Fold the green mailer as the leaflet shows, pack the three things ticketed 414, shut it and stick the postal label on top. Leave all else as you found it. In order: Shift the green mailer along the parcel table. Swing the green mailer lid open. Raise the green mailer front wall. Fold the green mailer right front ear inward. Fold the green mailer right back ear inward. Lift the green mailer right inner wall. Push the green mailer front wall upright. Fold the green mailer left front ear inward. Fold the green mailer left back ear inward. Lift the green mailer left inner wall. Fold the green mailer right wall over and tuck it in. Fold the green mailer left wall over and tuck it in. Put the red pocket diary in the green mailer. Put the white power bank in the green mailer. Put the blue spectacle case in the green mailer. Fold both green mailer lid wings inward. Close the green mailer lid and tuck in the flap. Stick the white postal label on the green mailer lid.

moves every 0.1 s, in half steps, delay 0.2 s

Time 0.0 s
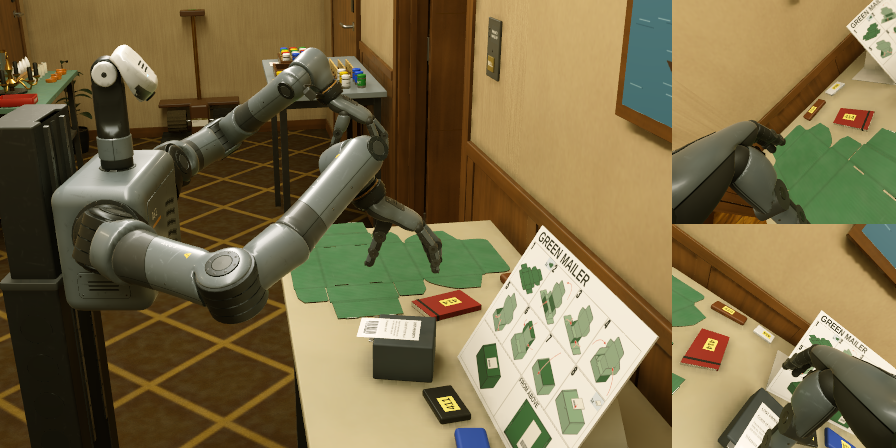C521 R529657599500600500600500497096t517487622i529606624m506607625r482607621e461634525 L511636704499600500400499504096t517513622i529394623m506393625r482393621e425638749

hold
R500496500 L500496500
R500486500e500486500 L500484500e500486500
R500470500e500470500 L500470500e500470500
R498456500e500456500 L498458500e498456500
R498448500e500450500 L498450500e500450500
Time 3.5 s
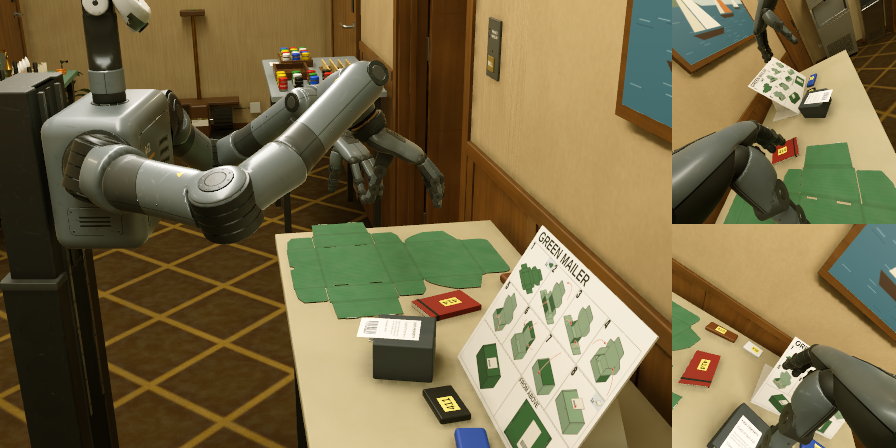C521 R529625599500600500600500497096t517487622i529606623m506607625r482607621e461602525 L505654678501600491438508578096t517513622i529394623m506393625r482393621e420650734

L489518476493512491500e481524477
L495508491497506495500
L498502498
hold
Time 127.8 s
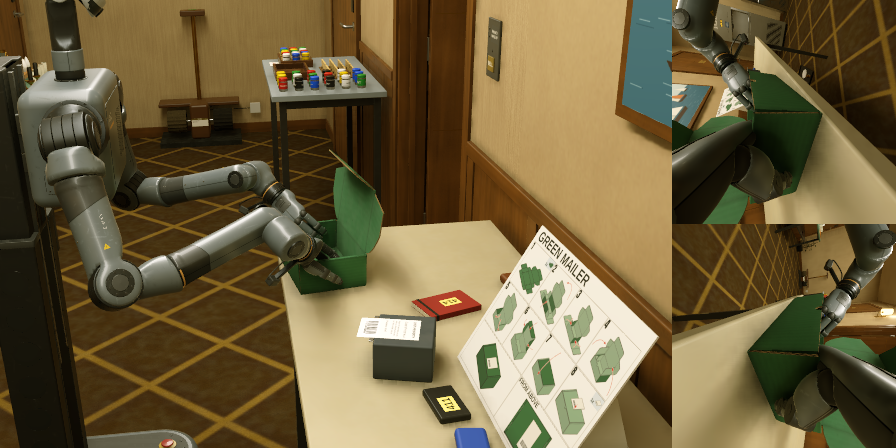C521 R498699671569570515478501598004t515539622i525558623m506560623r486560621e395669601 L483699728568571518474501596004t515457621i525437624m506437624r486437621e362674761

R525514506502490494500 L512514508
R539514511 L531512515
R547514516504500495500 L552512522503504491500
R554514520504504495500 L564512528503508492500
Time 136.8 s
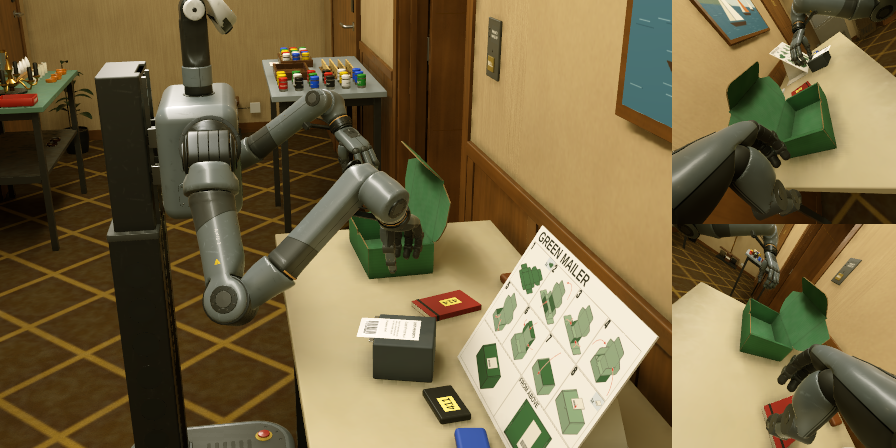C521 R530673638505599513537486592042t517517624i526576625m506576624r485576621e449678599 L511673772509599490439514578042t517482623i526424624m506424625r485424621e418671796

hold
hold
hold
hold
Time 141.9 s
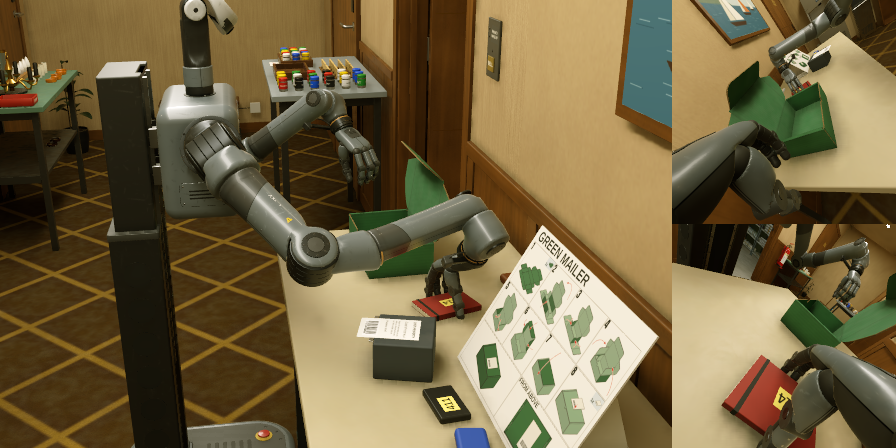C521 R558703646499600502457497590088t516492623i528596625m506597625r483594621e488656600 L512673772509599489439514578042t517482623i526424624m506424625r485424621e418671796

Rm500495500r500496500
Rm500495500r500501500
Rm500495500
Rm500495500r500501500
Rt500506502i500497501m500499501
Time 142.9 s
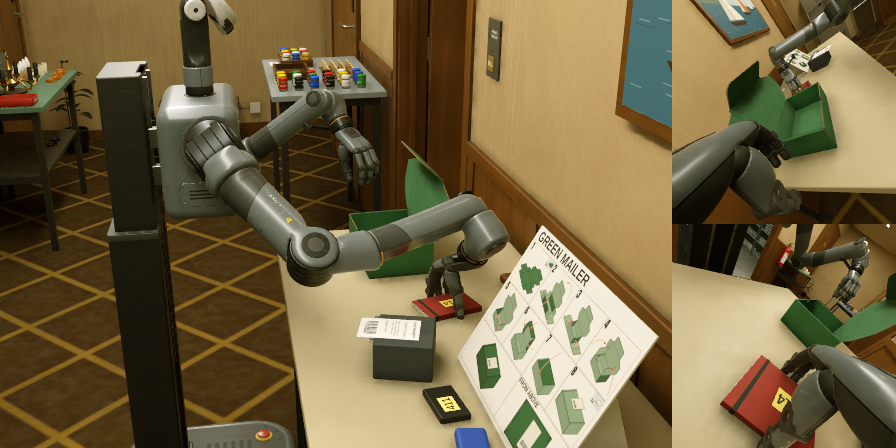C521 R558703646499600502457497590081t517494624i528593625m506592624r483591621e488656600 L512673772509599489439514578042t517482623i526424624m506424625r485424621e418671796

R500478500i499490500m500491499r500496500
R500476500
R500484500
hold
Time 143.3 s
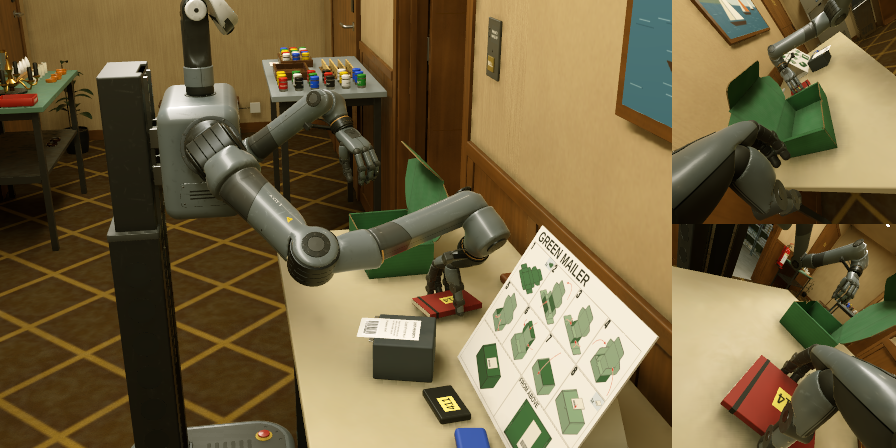C521 R558700646499600502457498590080t517495624i528593625m506592625r483591621e488655599 L512673772509599489439514578042t517482623i526424624m506424625r485424621e418671796

hold
R500458500
R497420501
R487414502500504500500
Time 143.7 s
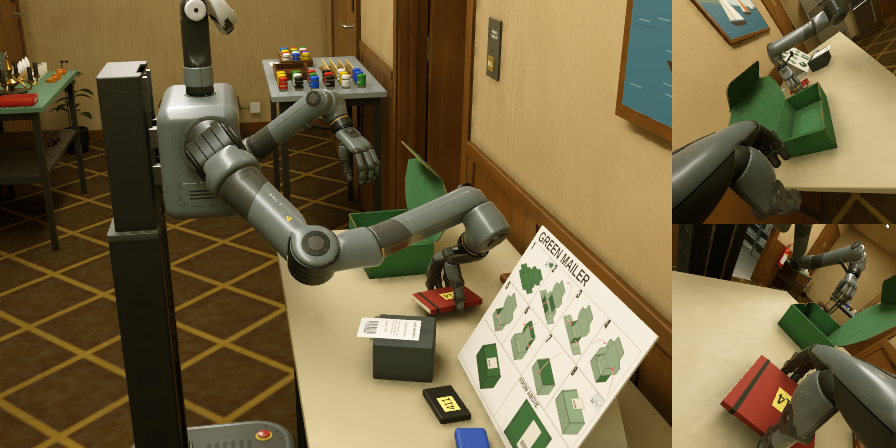C521 R558698646499600502457498590080t516495624i528592625m506591624r483591621e488654599 L512673772509599489439514578042t517482623i526424624m506424625r485424621e418671796

R474432508500512500500
R463450511500524500500
R453464514500532500500
R444472515500536500500
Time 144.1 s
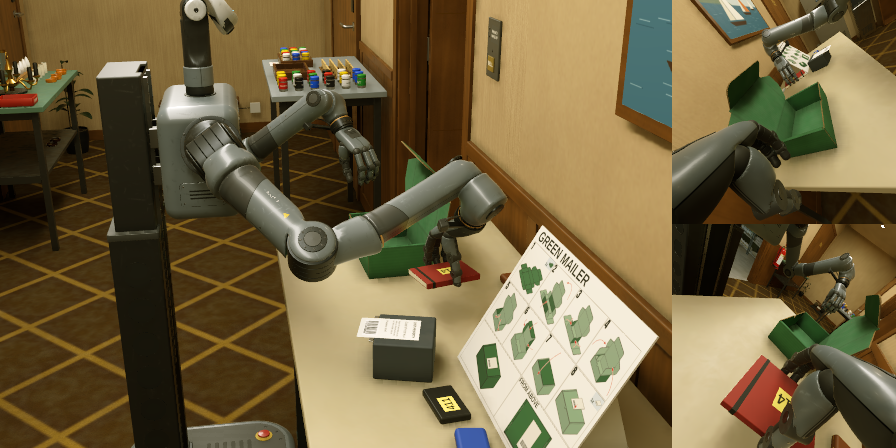C521 R555682646499600502460498592080t516495624i528592625m506591624r483591621e487651595 L512673772509599489439514578042t517482623i526424624m506424625r485424621e418671796

R442476516500536500500
R446480522502536501500
R451484526502538501500
R459488533499538502500
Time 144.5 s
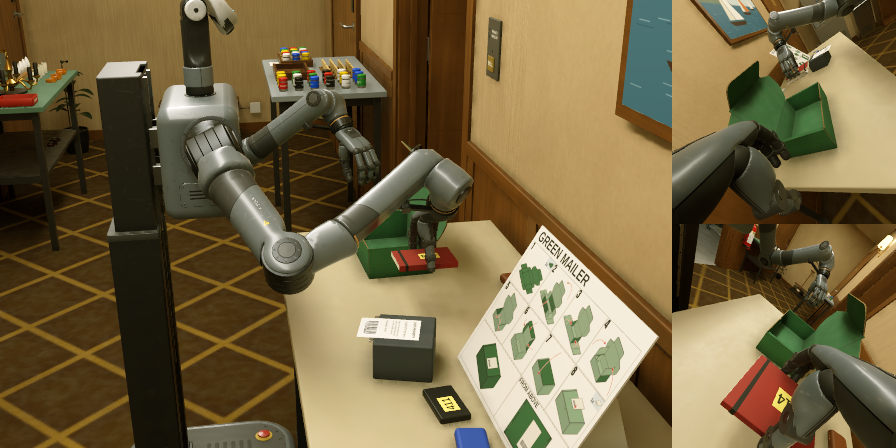C521 R544676650500600502485498599080t516495624i528592625m506591624r483591621e476653587 L512673772509599489439514578042t517482623i526424624m506424625r485424621e418671796

R464490537499536502500
R471494543500536500500
R478496547500536500500
R482498553502536501500
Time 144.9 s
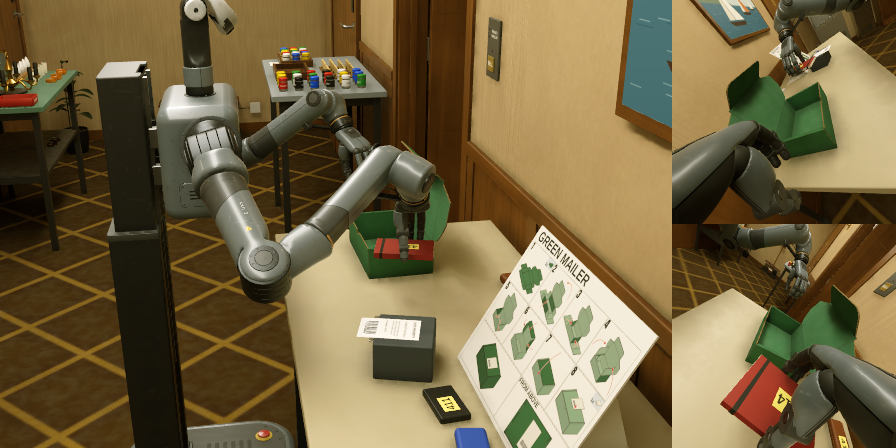C521 R535673656500600502513498599080t516495624i528592625m506591624r483591621e467655582 L512673772509599489439514578042t517482623i526424624m506424625r485424621e418671796

R487500557502536501500
R492502561500538500500
R496504562501536498500
R497504565501536498500
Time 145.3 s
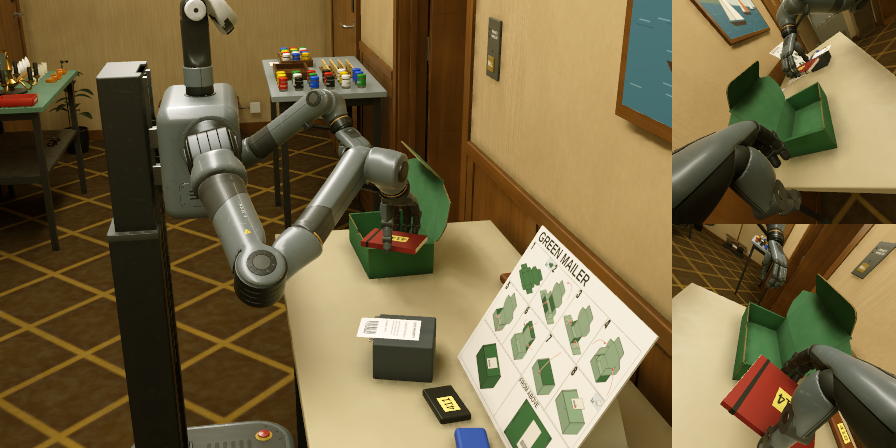C521 R531672667500600502539498592080t516495624i528592625m506591624r483591621e465658584 L512673772509599490439514578042t517482623i526424624m506424625r485424621e418671796

R497504565500536500500
R497506565500538500500
R499506565500538500500
R499504565501538498500
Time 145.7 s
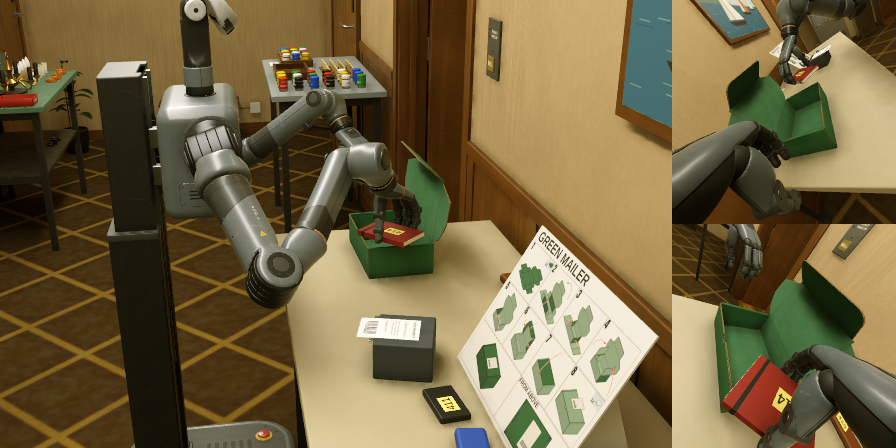C521 R530673681501600502563498578080t516495624i528592625m506591624r483591621e472662591 L512673772509599490439514578042t517482623i526424624m506424625r485424621e418671796

R499504565501536498500
R499506565500536500500
R499506565500536500500
R497504566500538500500t501519502
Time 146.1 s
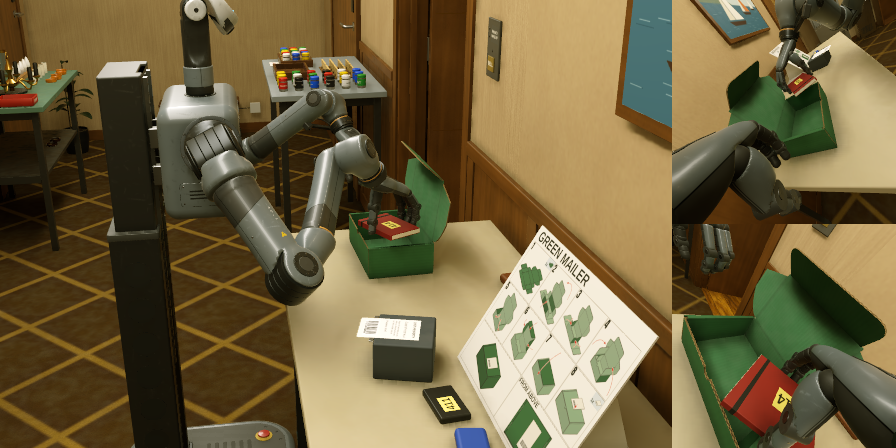C521 R530675695502600501582498557080t516495624i528592625m506591624r483591621e480667604 L512673772509599490439514578042t517482623i526424624m506424625r485424621e418671796

R497506565500538500500
R499512559501536498500
R500520551501532498500
R502536532500518500500
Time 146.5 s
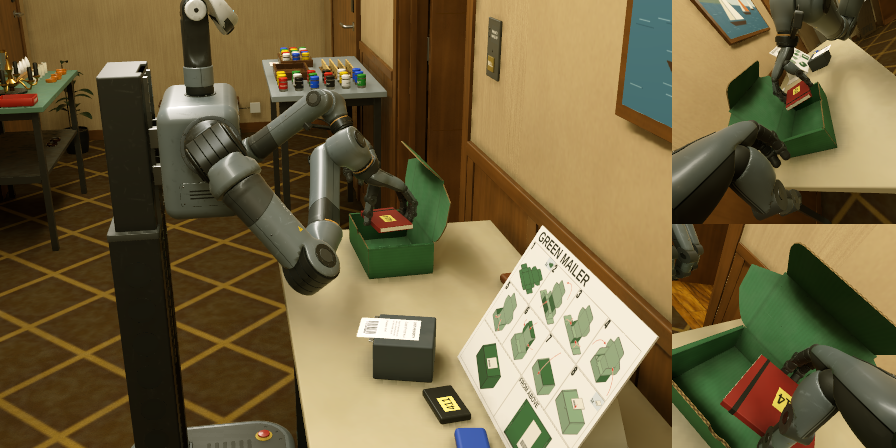C521 R529676709502600501595498532080t517495624i528592625m506591624r483591621e487670622 L512673772509599490439514578042t517482623i526424624m506424625r485424621e418671796

R502552518500506500500
R503564505
R502568501
R502570501
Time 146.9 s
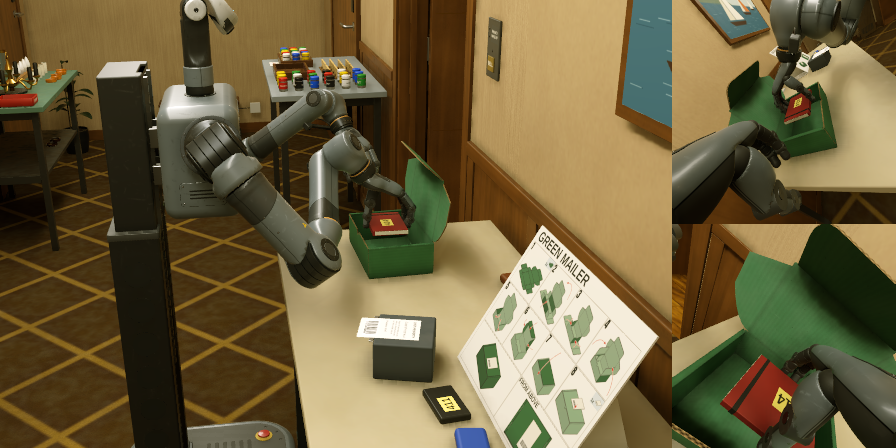C521 R530684717502600500599498517080t517495624i528592625m506591624r483591621e487672631 L512673772509599489439514578042t517482623i526424624m506424625r485424621e418671796

R504566499
R503548499e491502489
R501526498
hold
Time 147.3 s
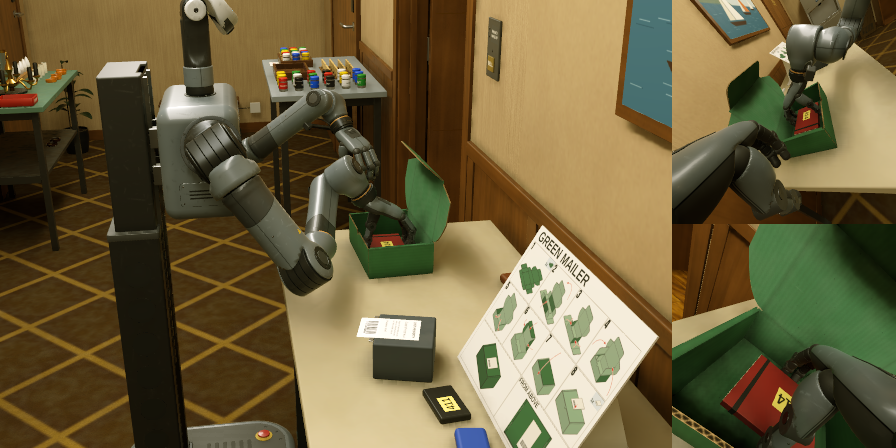C521 R531699718502600500598498517080t517495624i528592625m506591624r483591621e483675628 L512673772509599489439514578042t517482623i526424624m506424625r485424621e418671796

R500504500t500514502i500493501m500494500r500497500
R500504500t500505501i500498500m500498500r500499500
Rt500499500i500501500m500501500r500501500
Rt500499500i500501500m500502500r500502500
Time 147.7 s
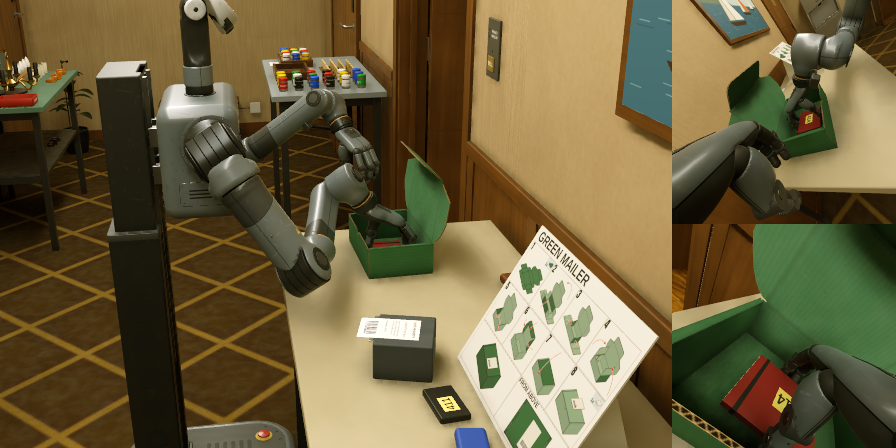C521 R531702718502600501599497517081t517494624i528592625m506591624r483591621e482674627 L512673772509599489439514578042t517482623i526424624m506424625r485424621e418671796

Rt500499500i500502500m500503500r500502500
Rt500499500i500503500m500503500r500503500
Rt500496499i501507500m500508500r499507500
Rt501494498i501508499m500512500r499509500
Rt501494498m500513500r499508500
Rm500510500
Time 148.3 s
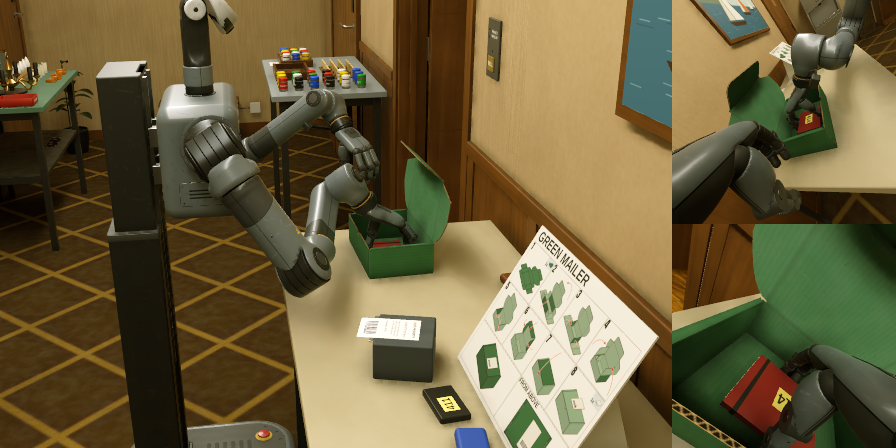C521 R531702718503600501598497517089t516491623i528597625m506595624r483595621e482674627 L512673772509599489439514578042t517482623i526424624m506424625r485424621e418671796

Rt500497499i500501500
hold
Rt500501500m500500501
Rt500503501
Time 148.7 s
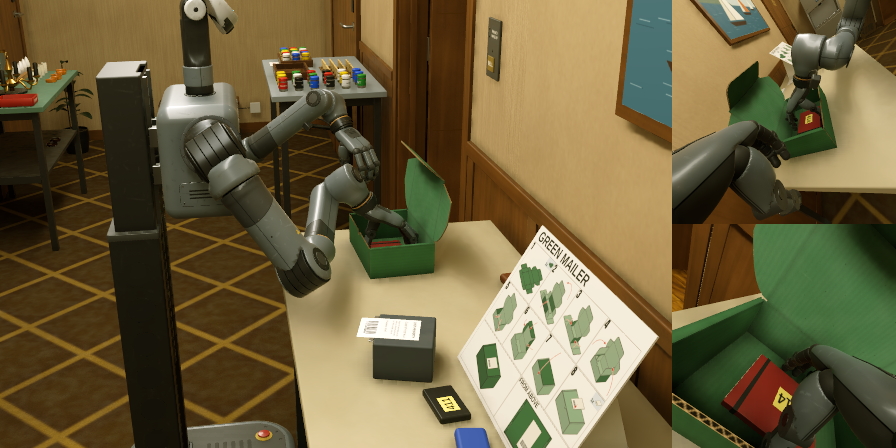C521 R531702718503600501598497517096t517485621i529603624m506608624r482603621e482674627 L512673772509599489439514578042t517482623i526424624m506424625r485424621e418671796

Rt500508503i500496502m500497501
Rt500515504i500493502m500493500
Rt500511503i500495501
Rt500506501i500499500
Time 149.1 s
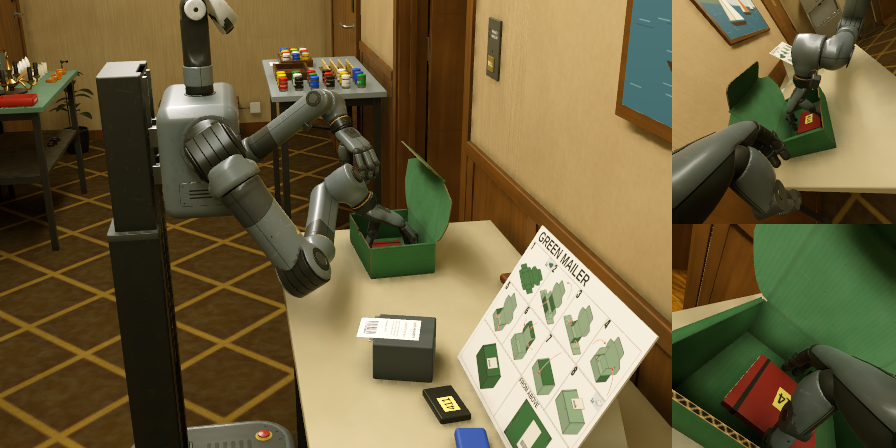C521 R531702718503600501598497517096t517488622i529602625m506609625r482603621e482674627 L512673772509599489439514578042t517482623i526424624m506424625r485424621e418671796

Rt500503501i500502500
Rt500498499i500505499m500500501
Rt500497499
R500498500
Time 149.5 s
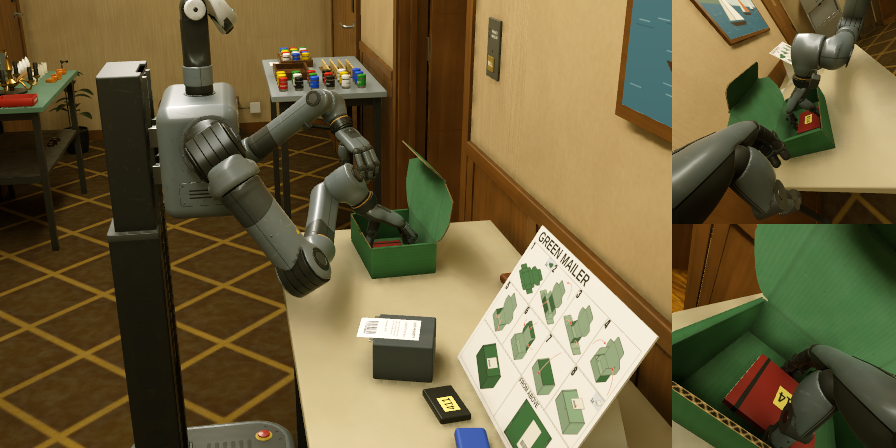C521 R531702718502600501598498517090t517494624i528599626m506603624r482603621e482674627 L512673772509599489439514578042t517482623i526424624m506424625r485424621e418671796

R500476500
R498448499m500500499
R496420501t500498500i500502499
R493408496t500505501i500499500m500499500r500498500
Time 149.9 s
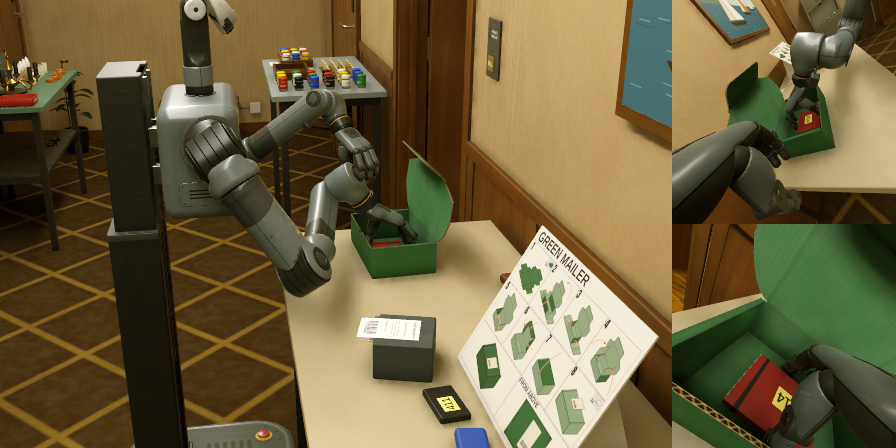C521 R531700717502600500599498517094t517492623i529601625m506603625r482603621e483674627 L512673772509599489439514578042t517482623i526424624m506424625r485424621e418671796

R494418475t500508501i500497500m500495500r501492500e520486498
R496440450500502500500i500499499r501490500e509490473
R501462420t500504500i500502499m500495500r500496500e489496446
R502478399499502502500t500502500i500503498m500495500r500497500e471500423
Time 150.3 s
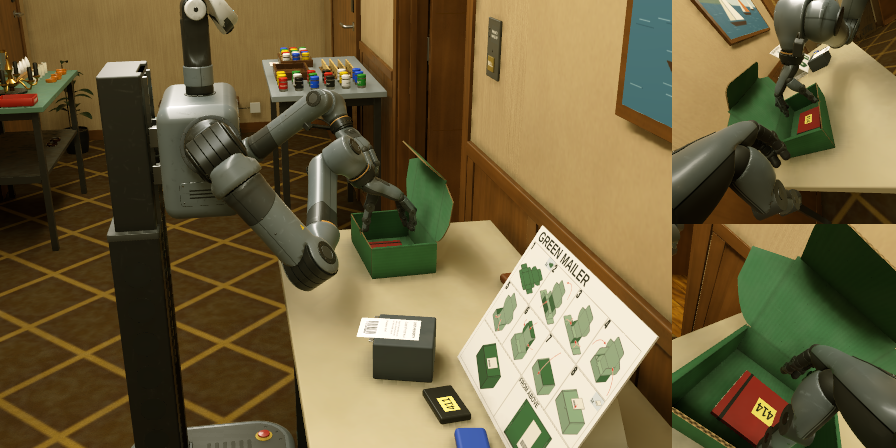C521 R529683715502600501598498517087t517496624i528596626m506601625r483600621e486672629 L512673772509599489439514578042t517482623i526424624m506424625r485424621e418671796

R502484389497504501500i500504498m500495500e461498415
R502486389498504499500t500501500i501507498m500500499r500499500e455494413
R501486391t500508501i500503499m500499500
R501486391500502500500t500501500i500503498
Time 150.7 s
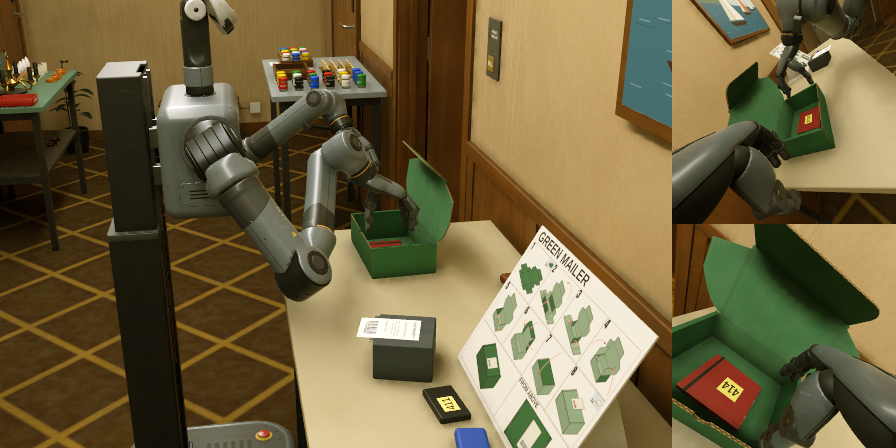C521 R530676695502600501599498515078t517500624i528594627m506594625r483594621e481671614 L512673772509599489439514578042t517482623i526424624m506424625r485424621e418671796

R507486392499504502500i500503498
R513488399i500504498e429516472
R525492407498504499500i500504498e437524494
R539496416i500504498
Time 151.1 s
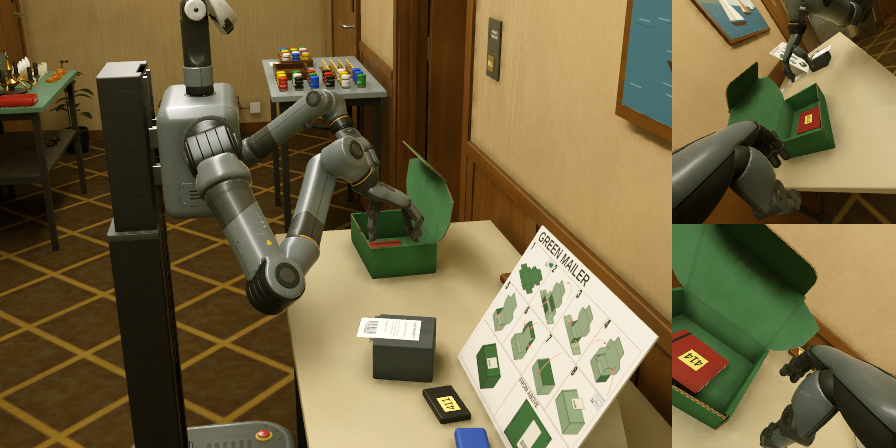C521 R530673672502600501599498513075t517502624i528593627m506594624r483594621e468669597 L512673772509599489439514578042t517482623i526424624m506424625r485424621e418671796

R556500426498504499500i500504498
R570504435500504500500t500505500i501506499m500498500
R584508446500504500500t500499500i501507498m500499500
R596510454i500504498
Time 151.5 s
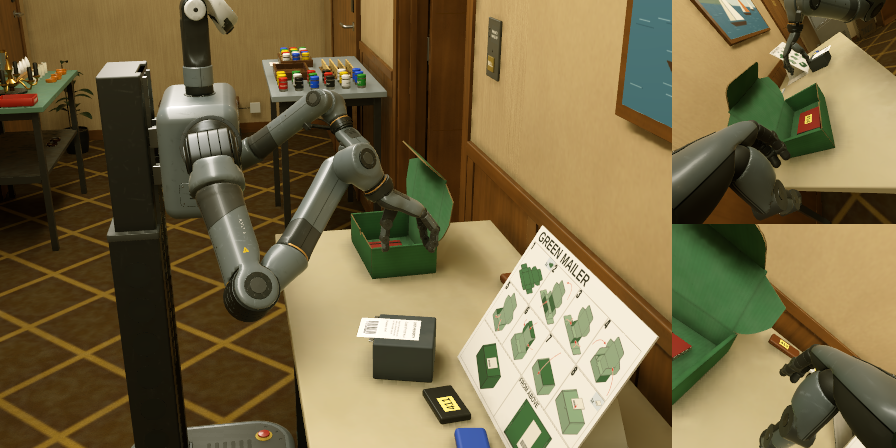C521 R538672653502600500599498511076t517501624i528593627m506593625r483594621e459671594 L512673772509599489439514578042t517482623i526424624m506424625r485424621e418671796

R601512458498504499500i500502498m500501500
R604512461i500502498
R604512461501504498500
R604514459
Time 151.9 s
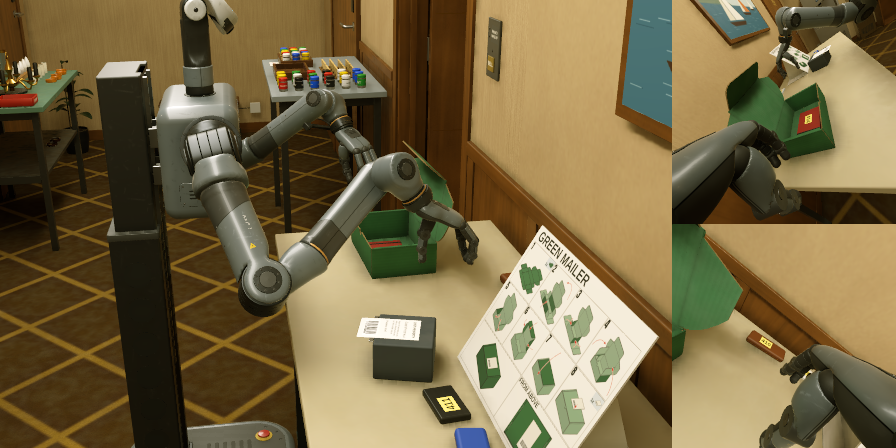C521 R558674642501600500600499509076t517501624i528594627m506592625r483594621e467668594 L512673772509599489439514578042t517482623i526424624m506424625r485424621e418671796

R602514460501504498500i500498499
R604512461t500501500i500499500m500499500
R603512463499504497500t500509501i500495501m500497500
R601514462t500501500i500499500m500499500
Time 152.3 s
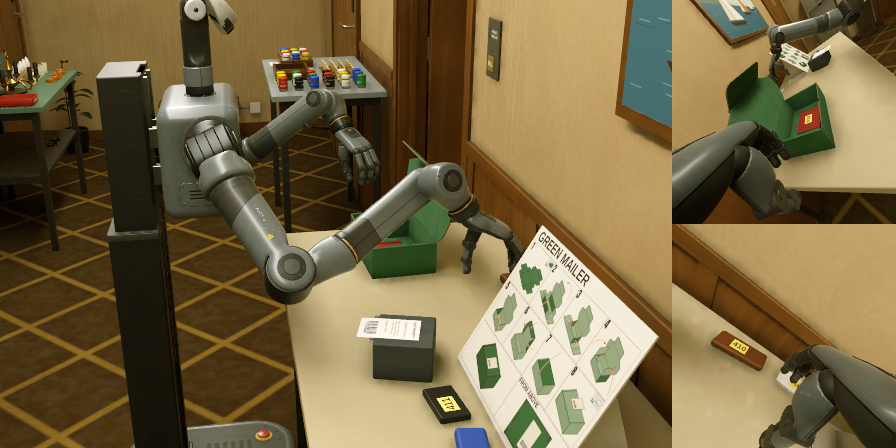C521 R581677633501600501600499506078t517500624i528596625m506593625r483594621e479663598 L512673772509599490439514578042t517482623i526424624m506424625r485424621e418671796

R591520467499502497500t500505500i500495500m500499500
R577530473499502497500t500495499i500500499m500502500
R551544481t500496499
R528556491
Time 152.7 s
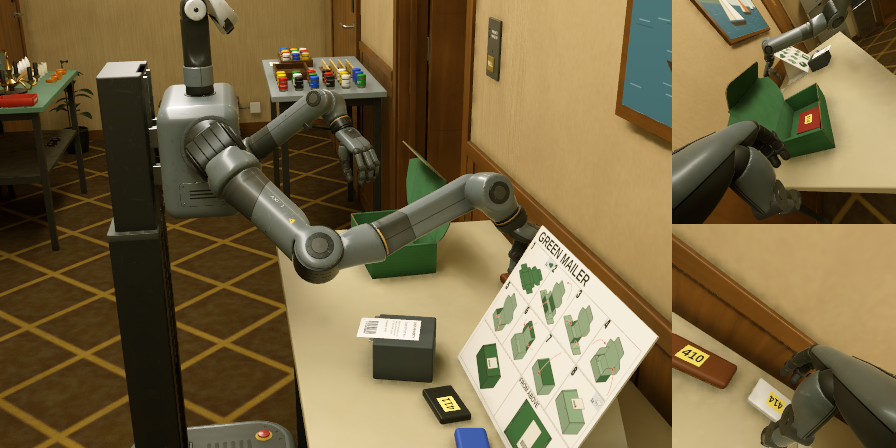C521 R602680625501600501600499504071t517505624i528592625m506591625r483594621e492655605 L512673772509599490439514578042t517482623i526424624m506424625r485424621e418671796

R511566498
R504566501
R499546502
hold
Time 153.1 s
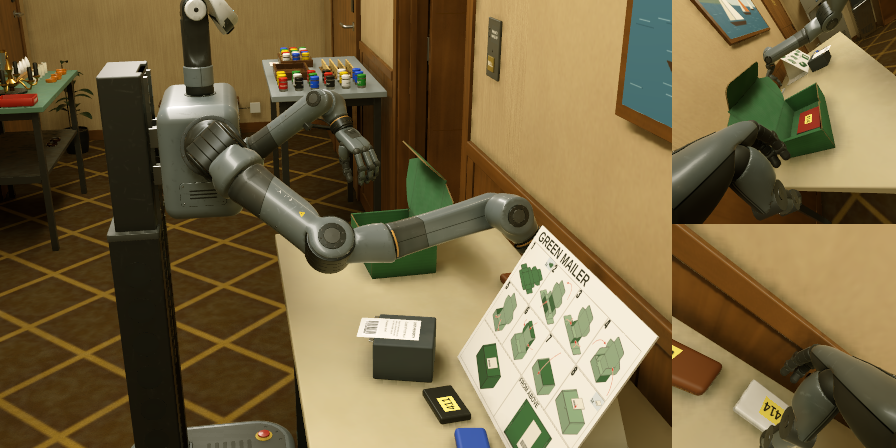C521 R610691622502600500600498504076t517501623i528593624m506593625r483594621e496654610 L512673772509599490439514578042t517482623i526424624m506424625r485424621e418671796

hold
hold
hold
R502514494500502500500
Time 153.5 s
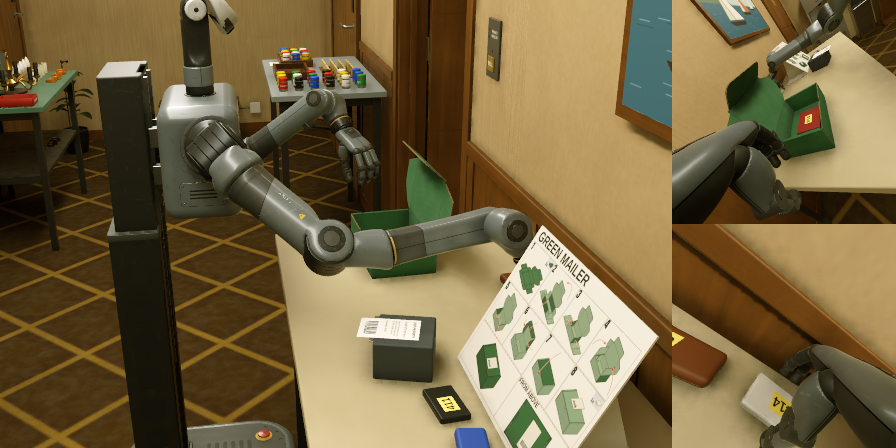C521 R610697623502600500600498504076t517501623i528593624m506593625r483594621e495656611 L512673772509599489439514578042t517482623i526424624m506424625r485424621e418671796

R504526489
R503528492
R501522498
R498514499
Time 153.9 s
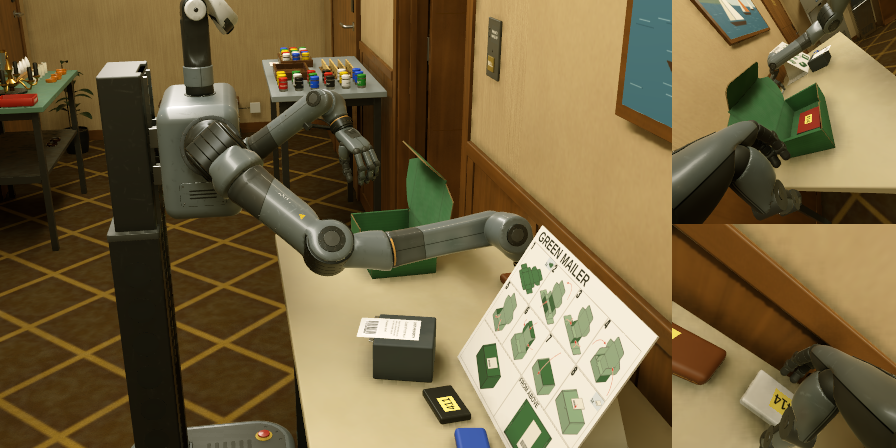C521 R610700621502600500600498503076t517501623i528593624m506593625r483594621e495656611 L512673772509599489439514578042t517482623i526424624m506424625r485424621e418671796

hold
Rt500507500i499493500m500495500r500496500
hold
Ri499493500m500495500r500496500
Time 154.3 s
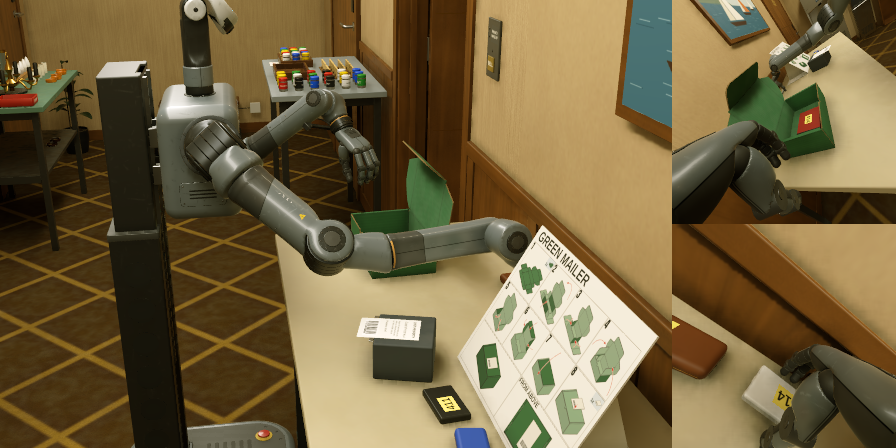C521 R610702621503600500600497503076t516501623i528593624m506593625r483594621e495656612 L512673772509599489439514578042t517482623i526424624m506424625r485424621e418671796

Rt500507500i499494500m500495500r500495500
Ri499494500m500495500
Rt501507500i499494500m500495500r500495500
Rt501507500i500501500m500495500r500495500
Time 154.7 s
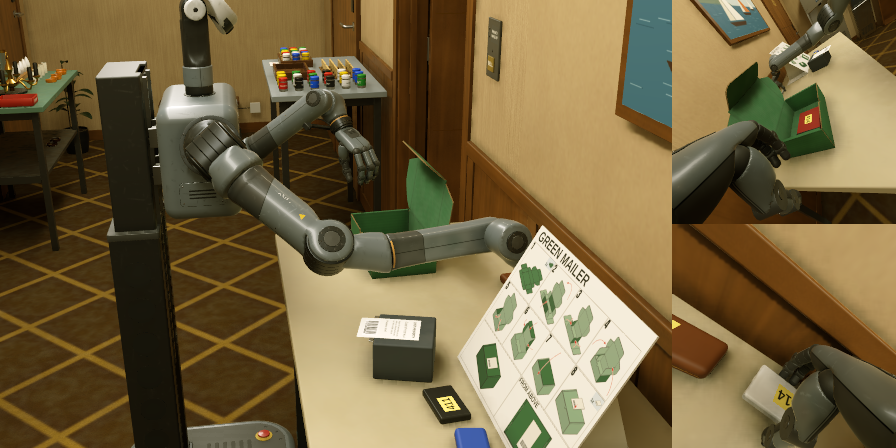C521 R610702621502600500600498503065t516504623i527584624m506587625r484588621e495656612 L512673772509599489439514578042t517482623i526424624m506424625r485424621e418671796

Rt501507501m500495500r500495500
Rt500507501m500495500r500495500
Rm500495500r500495500
Rt500501500m500500499r500495500
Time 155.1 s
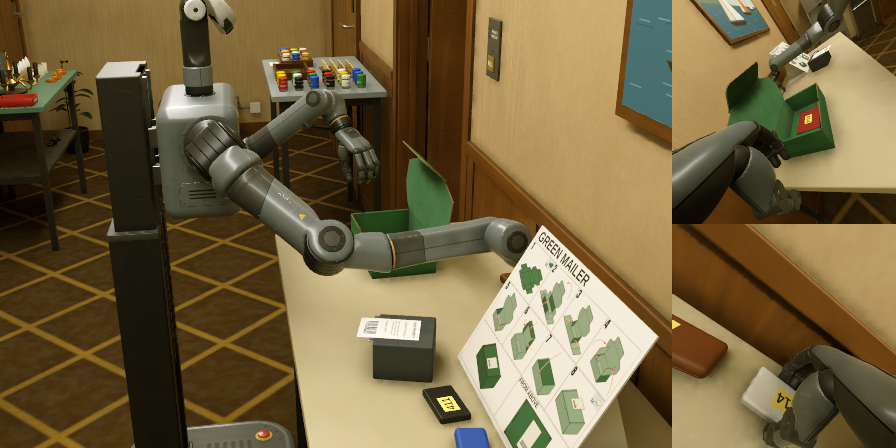C521 R610702621502600500600498503057t516508623i527582624m506580625r484582621e495656612 L512673772509599489439514578042t517482623i526424624m506424625r485424621e418671796

Rt501508499i500496500m500499499
Rt501516499i499491500m500497499
Rt502522497i499489499m500494499r500497499
R502500501t501521498r500496499
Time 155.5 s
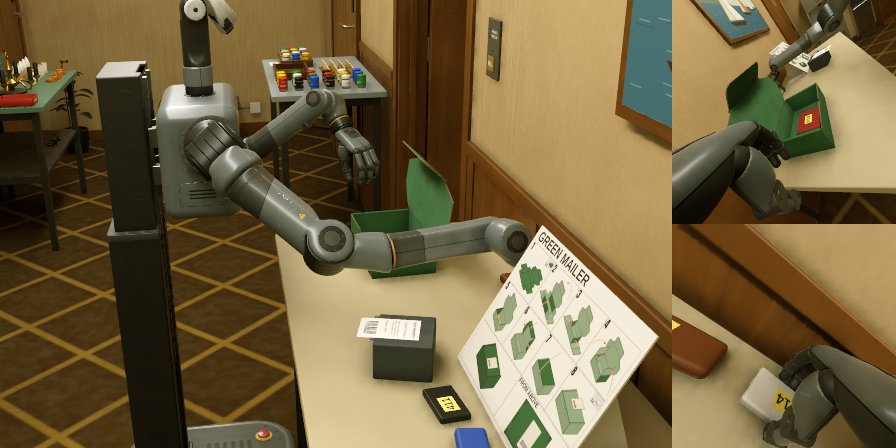C521 R610702621502600500600498503056t516508623i527582624m506579624r485577621e495656612 L512673772509599489439514578042t517482623i526424624m506424625r485424621e418671796

R503490499t501522497i499491499m500492499
R503482499i499490499
R500474500
R497478501
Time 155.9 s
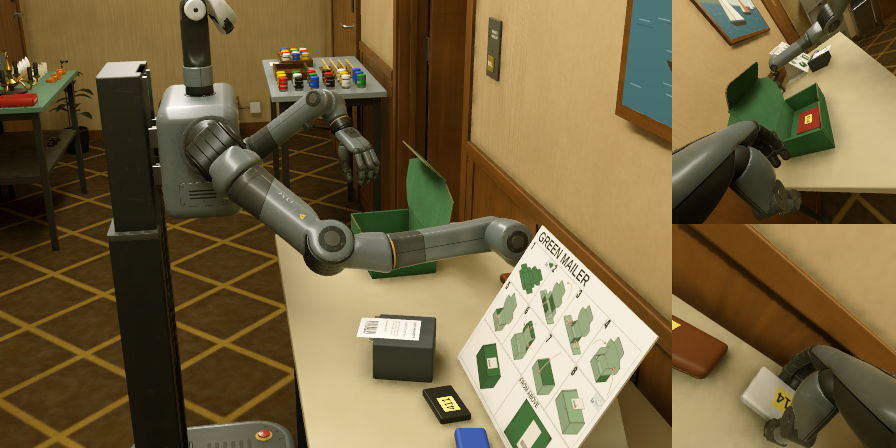C521 R610702621502600500600498503051t517511623i526579624m506578624r485577621e495656612 L512673772509599489439514578042t517482623i526424624m506424625r485424621e418671796

hold
R500496500
hold
hold
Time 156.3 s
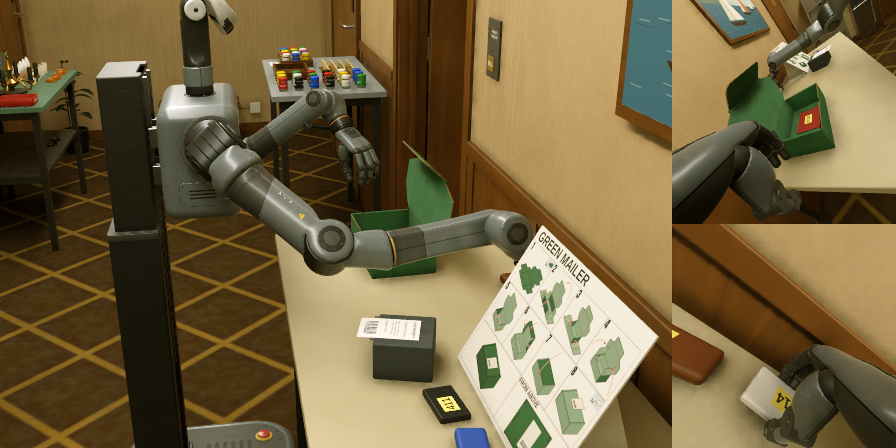C521 R610698621503600500600497503051t517511623i526578625m506578624r485577621e495656611 L512673772509599489439514578042t517482623i526424624m506424625r485424621e418671796

R500458500
R497420501
R482412509
R461430516e481500468
